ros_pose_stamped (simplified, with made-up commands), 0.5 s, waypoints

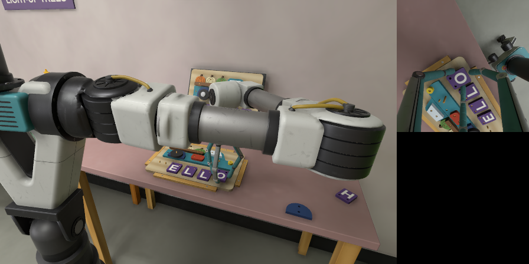R 297 -398 37, 0 0 -100, -28 96 0, 43, tips 0 -30 199, 21 12 198, -26 16 199. Base. Camera -341 -427 546, 87 14 -47, 15 -99 -1
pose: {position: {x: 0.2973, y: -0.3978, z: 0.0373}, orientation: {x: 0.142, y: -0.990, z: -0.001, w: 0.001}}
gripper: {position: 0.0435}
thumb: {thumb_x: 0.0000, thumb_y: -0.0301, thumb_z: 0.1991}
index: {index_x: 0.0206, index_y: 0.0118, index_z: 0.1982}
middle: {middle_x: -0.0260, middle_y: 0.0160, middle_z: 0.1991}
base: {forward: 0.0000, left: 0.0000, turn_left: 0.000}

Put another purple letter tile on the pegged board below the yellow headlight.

pose: {position: {x: 0.2989, y: -0.3982, z: 0.0344}, orientation: {x: 0.142, y: -0.990, z: -0.002, w: 0.000}}
gripper: {position: 0.0285}
thumb: {thumb_x: 0.0000, thumb_y: -0.0269, thumb_z: 0.1983}
index: {index_x: 0.0211, index_y: 0.0123, index_z: 0.1981}
middle: {middle_x: -0.0224, middle_y: 0.0105, middle_z: 0.1980}
